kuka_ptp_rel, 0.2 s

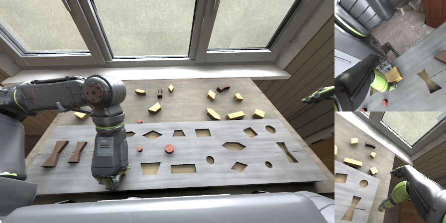R joints 115 113 -75 126 -90 91 -158, 278 -471 160, 1 0 -100, 99 -16 1, 96, tips 15 -12 123, 21 106 124, 4 106 125, -13 107 122, -28 104 102. L joints 88 41 -77 136 135 -95 -82, 178 138 71, -2 0 -100, 100 -4 -2, 35, tips 14 -20 124, 23 -70 125, 6 -70 125, -10 -43 56, -22 -42 51. Torso joints 242. Base. Head -2 51. Camera 95 -5 425, 63 -2 -78, -4 -100 0

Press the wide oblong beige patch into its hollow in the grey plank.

L: PTP_REL {A1 0.32, A2 -0.09, A3 0.32, A4 -0.16, A5 0.54, A6 -0.17, A7 0.14}
L: GRIP(36.4)
L: SET_thumb({thumb_x -0.5, thumb_y 21.4, thumb_z 5.0})
L: SET_index({index_x 0.6, index_y -10.6, index_z 2.0})
L: SET_middle({middle_x -0.7, middle_y -11.6, middle_z 3.5})
